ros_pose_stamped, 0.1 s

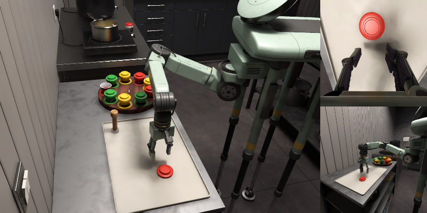R 557 310 871, 0 0 -100, 95 31 0, 57. Base. Camera 626 1120 1657, -6 -82 -57, -100 4 5
pose: {position: {x: 0.5565, y: 0.3100, z: 0.8707}, orientation: {x: 0.589, y: 0.808, z: -0.002, w: 0.002}}
gripper: {position: 0.0573}
base: {forward: 0.0000, left: 0.0000, turn_left: 0.000}

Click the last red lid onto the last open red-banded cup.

pose: {position: {x: 0.5407, y: 0.3462, z: 0.8597}, orientation: {x: 0.580, y: 0.815, z: 0.002, w: -0.002}}
base: {forward: 0.0001, left: 0.0000, turn_left: 0.000}
